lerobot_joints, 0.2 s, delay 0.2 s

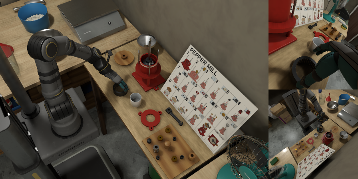R joints -87 17 -56 134 -39 45 148, 387 66 60, 29 5 -96, 17 -99 0, 81, tips 13 -10 103, 18 89 104, 3 89 105. Torso joints 571. Base. Camera -2 -683 1183, 31 49 -81, 84 -54 0
{"j1.pos": -86.9, "j2.pos": 17.0, "j3.pos": -56.1, "j4.pos": 133.6, "j5.pos": -39.0, "j6.pos": 44.7, "j7.pos": 147.8, "grip.pos": 100, "thumb_x.pos": 12.6, "thumb_y.pos": -10.2, "thumb_z.pos": 103.1, "index_x.pos": 17.7, "index_y.pos": 88.9, "index_z.pos": 103.9, "middle_x.pos": 3.3, "middle_y.pos": 89.3, "middle_z.pos": 105.5, "t1.pos": 571.4, "forward.pos": 0.0, "left.pos": 0.0, "turn_left.pos": 0.0}

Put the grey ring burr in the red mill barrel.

{"j1.pos": -84.2, "j2.pos": 22.9, "j3.pos": -53.1, "j4.pos": 133.8, "j5.pos": -36.3, "j6.pos": 39.5, "j7.pos": 148.8, "grip.pos": 100, "thumb_x.pos": 12.6, "thumb_y.pos": -10.3, "thumb_z.pos": 103.0, "index_x.pos": 17.7, "index_y.pos": 89.0, "index_z.pos": 103.9, "middle_x.pos": 3.3, "middle_y.pos": 89.5, "middle_z.pos": 105.5, "t1.pos": 571.4, "forward.pos": 0.0, "left.pos": 0.1, "turn_left.pos": 0.0}
